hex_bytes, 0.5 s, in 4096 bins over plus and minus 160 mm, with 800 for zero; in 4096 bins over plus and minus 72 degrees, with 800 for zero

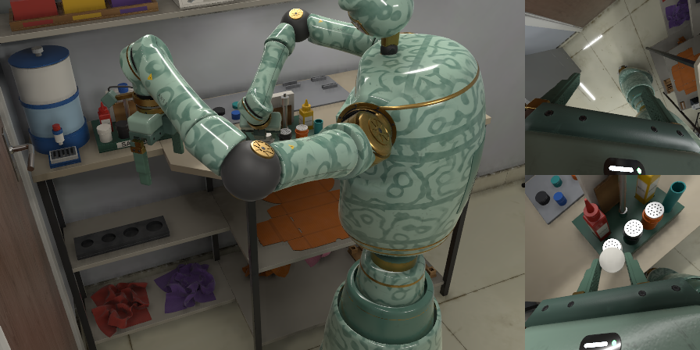R -15 790 1397, 10 75 65, 99 -1 -14, 43. L -212 565 895, 0 100 0, 39 0 92, 110. Base. Camera 889, -2 56 83, 100 3 0

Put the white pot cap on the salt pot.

89980C9157F391E7FBB33800800800800800800000800800800
